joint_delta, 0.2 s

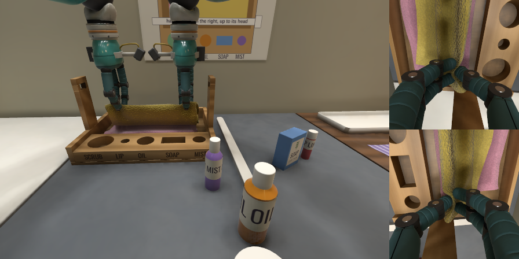R joints 104 28 -76 50 86 -84 50, 641 -59 862, 6 -1 -100, 99 -10 6, 0, tips 0 -11 147, 12 6 147, -12 7 148. L joints 101 32 -70 47 -96 85 -149, 660 116 862, 5 -1 -100, -99 9 -5, 0, tips 0 9 147, 12 -5 148, -12 -6 147. Torso joints 431. Base. Head -9 26. Camera 194 -14 997, 89 -14 -44, -15 -99 0

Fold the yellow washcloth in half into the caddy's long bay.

R521522516533505472516499t500518492i500488494m500486494 L522525507539509527520500t500483492i500514493m500512494 B500500500 E501500
